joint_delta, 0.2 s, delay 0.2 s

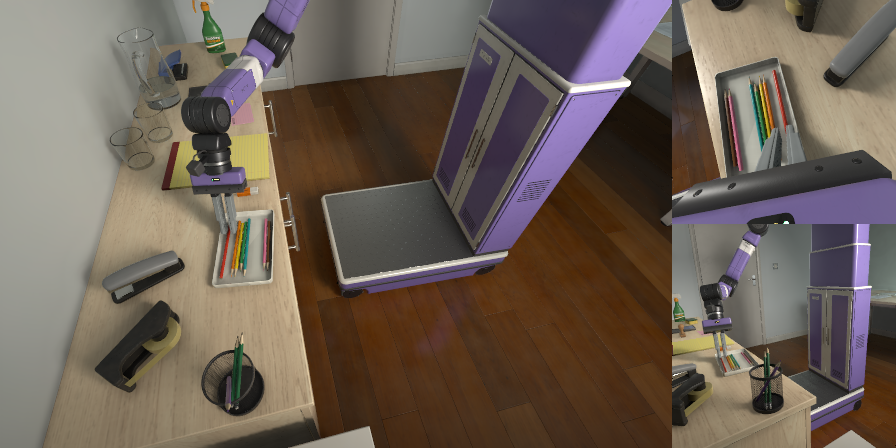R joints 25 32 -90 94 -141 70 -17, 678 360 28, 6 41 -91, 99 -13 0, 11. Torso joints 512. Camera 512 894 649, -11 -62 -78, -98 19 -1

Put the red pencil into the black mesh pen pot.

R495503504489505493495500
